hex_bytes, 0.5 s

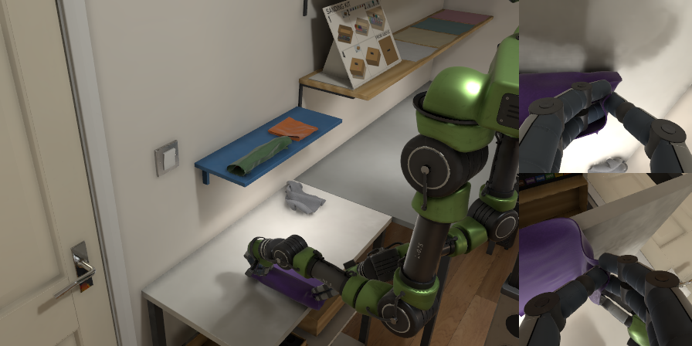R 183 1026 1102, -83 55 2, -33 -47 -82, 0, tips 0 -5 146, 12 3 148, -12 4 148. L 2 1023 1208, -15 87 47, -81 -38 45, 0, tips 0 5 146, 12 -4 147, -12 -6 148. Camera 1093, 1 50 87, 100 -1 0

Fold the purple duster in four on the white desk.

7885C36F18607B6827FFF8008008008008008008008008005D97D18B97D38BD957FFF800800800800800800800800800
